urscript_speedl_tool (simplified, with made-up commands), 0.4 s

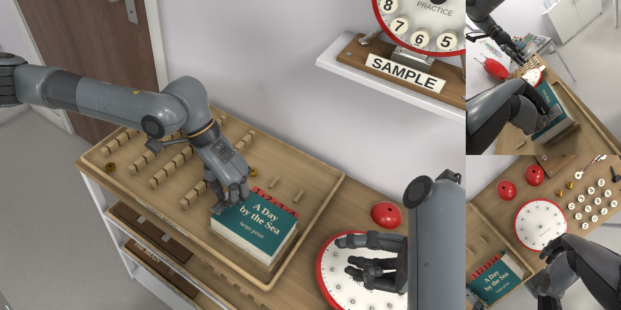R 210 560 270, -78 52 34, 48 85 -21, 45, tips 17 16 123, 26 78 125, 6 78 124, -13 40 66. L -3 610 417, 2 100 -1, -80 2 60, 5, tips 16 -36 123, 24 -57 123, 6 -59 125, -14 -42 57. Base. Camera 727, 2 75 66, 100 -2 0

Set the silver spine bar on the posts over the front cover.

right: speedl(in_tool([0.000, 0.000, 0.000, 0.00, 0.00, 0.00]), a=5)
right: rq_move(135)
right: set_thumb([0.000, 0.000, 0.000])
right: set_index([0.000, 0.000, 0.000])
right: set_middle([0.000, 0.000, 0.000])
right: set_ring([0.000, 0.000, 0.000])
left: speedl(in_tool([-0.001, 0.000, 0.015, 0.00, 0.00, 0.00]), a=5)
left: rq_move(255)
left: set_thumb([0.000, 0.000, 0.000])
left: set_index([0.000, 0.000, 0.000])
left: set_middle([0.000, 0.000, 0.000])
left: set_ring([0.000, 0.000, 0.000])
set_base([0.000, 0.000, 0.000])
